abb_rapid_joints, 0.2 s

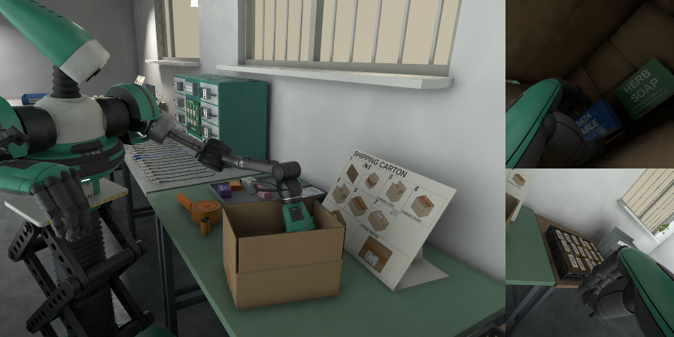R joints 41 100 -25 127 90 -31 13, 490 -272 325, 38 18 -91, 82 39 42, 0, tips 13 43 123, 22 50 125, 3 50 125, -13 51 122, -27 53 109. L joints 59 32 -43 68 54 -76 -28, 617 243 62, -10 29 -95, -68 67 28, 40, tips 14 -20 124, 21 -75 125, 4 -75 125, -12 -74 122, -27 -72 109. Torso joints 254. Base. Camera 957 -528 574, -50 81 -31, 85 53 1
T_ROB_R: MoveAbsJ [40.6,99.9,-25.4,126.9,90.2,-30.9,13.4], vmax, fine, tool0;
T_ROB_R: g_MoveTo 0.0;
T_ROB_R: Set_thumb [12.8,42.8,123.0];
T_ROB_R: Set_index [22.4,49.7,125.3];
T_ROB_R: Set_middle [3.2,50.4,125.5];
T_ROB_R: Set_ring [-12.7,50.6,121.8];
T_ROB_R: Set_little [-27.5,53.2,109.3];
T_ROB_L: MoveAbsJ [58.6,31.9,-42.9,68.2,54.3,-76.0,-28.3], vmax, fine, tool0;
T_ROB_L: g_MoveTo 39.7;
T_ROB_L: Set_thumb [14.4,-20.0,124.2];
T_ROB_L: Set_index [21.2,-74.6,125.0];
T_ROB_L: Set_middle [4.0,-74.7,124.5];
T_ROB_L: Set_ring [-12.1,-73.7,121.7];
T_ROB_L: Set_little [-27.0,-72.1,109.2];
Set_torso [253.9];
Set_base [0.0,0.0,0.0];

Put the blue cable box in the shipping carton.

T_ROB_R: MoveAbsJ [40.6,99.8,-25.3,126.9,90.1,-31.0,13.4], vmax, fine, tool0;
T_ROB_R: Set_thumb [13.7,44.1,122.5];
T_ROB_R: Set_index [21.9,47.6,124.5];
T_ROB_R: Set_middle [3.5,48.6,124.6];
T_ROB_R: Set_ring [-12.1,50.7,121.1];
T_ROB_R: Set_little [-27.4,53.2,109.3];
T_ROB_L: MoveAbsJ [58.6,31.8,-42.9,68.1,54.4,-75.9,-28.3], vmax, fine, tool0;
T_ROB_L: g_MoveTo 24.7;
T_ROB_L: Set_thumb [15.4,-32.0,122.2];
T_ROB_L: Set_index [20.2,-67.6,124.0];
T_ROB_L: Set_middle [4.1,-71.0,123.8];
T_ROB_L: Set_ring [-12.7,-71.1,120.8];
T_ROB_L: Set_little [-27.0,-72.0,109.2];
Set_base [0.0,0.1,0.0];
